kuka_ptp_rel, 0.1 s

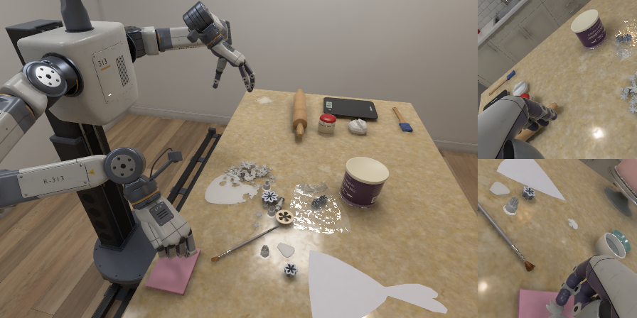R joints 35 77 -38 114 47 -73 63, 515 -442 38, -1 0 -100, 88 -47 -1, 12, tips 17 26 107, 18 61 108, 6 45 64, -10 42 57, -22 41 52. L joints 90 31 -68 117 62 -104 76, 507 69 213, 0 0 -100, -100 0 0, 96, tips 15 12 123, 21 -106 124, 4 -106 125, -13 -107 122, -28 -104 102. Torso joints 699. Base. Camera 730 -769 563, -19 78 -60, 97 23 0

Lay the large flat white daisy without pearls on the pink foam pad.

R: PTP_REL {A1 -0.80, A2 -0.08, A3 -0.38, A4 -1.01, A5 -0.52, A6 1.48, A7 -0.13}
R: GRIP(0.0)
L: PTP_REL {A1 -0.03, A2 0.04, A3 0.00, A4 -0.03, A5 -0.01, A6 0.05, A7 -0.06}
